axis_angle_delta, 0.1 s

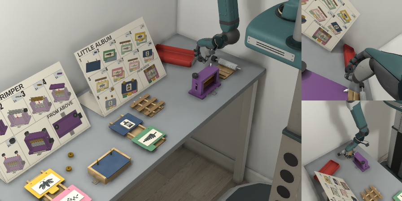R 497 -47 115, 19 -3 -98, 97 -13 19, 19, tips 15 30 124, 24 65 125, 6 63 125. Base. Camera -638 1428 1280, 56 -56 -61, -72 -70 -1

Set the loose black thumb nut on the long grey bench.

position: 3.8 1.3 -3.2; rotation: 0.11 0.54 0.84 2.3; gripper: 0.4; thumb: 0.3 2.6 -1.0; index: -0.2 -1.5 -0.5; middle: 0.0 -1.0 -0.4
base: 0.0 0.0 0.0
